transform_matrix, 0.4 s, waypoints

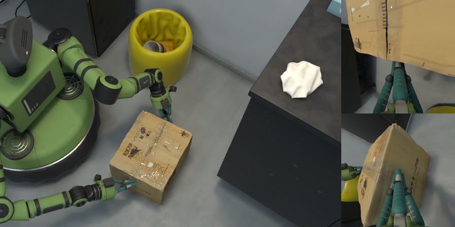R 561 -25 178, 54 76 -35, 68 -64 -34, 2. L 530 292 181, 55 -25 -80, -76 -55 -35, 2. Camera 925 -465 1954, -21 40 -89, 84 55 5
right matrix: 0.485 0.684 0.545 0.561 0.050 -0.644 0.764 -0.025 0.873 -0.343 -0.347 0.178; gripper: 0.002
left matrix: 0.351 -0.757 0.551 0.530 -0.796 -0.552 -0.250 0.292 0.494 -0.351 -0.796 0.181; gripper: 0.002

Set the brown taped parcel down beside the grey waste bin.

right matrix: 0.495 0.683 0.537 0.559 0.056 -0.642 0.765 -0.008 0.867 -0.348 -0.356 0.177; gripper: 0.000
left matrix: 0.355 -0.755 0.551 0.532 -0.789 -0.558 -0.258 0.274 0.503 -0.343 -0.794 0.180; gripper: 0.000
